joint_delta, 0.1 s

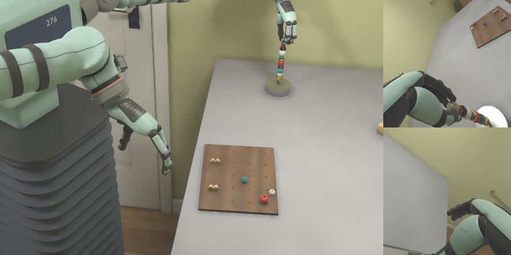R joints 100 67 -79 118 -135 90 -129, 484 -145 308, 0 0 -100, 100 0 0, 81, tips 13 -10 103, 18 89 104, 3 90 105. L joints 17 75 11 54 128 -101 -32, 404 643 183, -1 0 -100, -85 53 1, 14, tips 12 -25 105, 20 -51 105, 5 -51 106. Torso joints 317. Base. Camera 923 -671 875, -44 67 -60, 84 55 0

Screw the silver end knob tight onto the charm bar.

R501501500500501501499500 L345518560671357712732503t500500500i500497500m500497500 T499 B500500500
